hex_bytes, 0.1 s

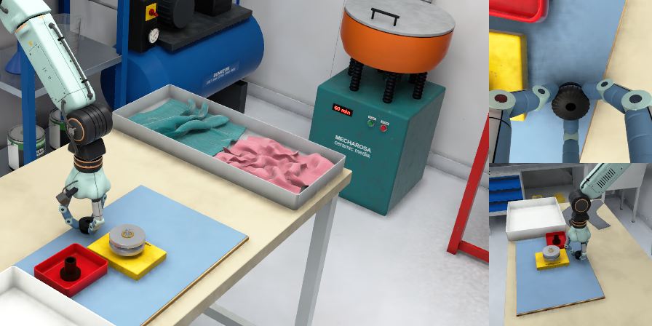R -232 1043 1423, 0 100 0, -57 0 82, 30, tips 0 -23 145, 20 11 145, -21 13 145. Camera 1078, 6 51 86, 99 -11 0

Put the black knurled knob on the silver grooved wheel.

8007FF783800800800E3E8008008008008008008037F27FF
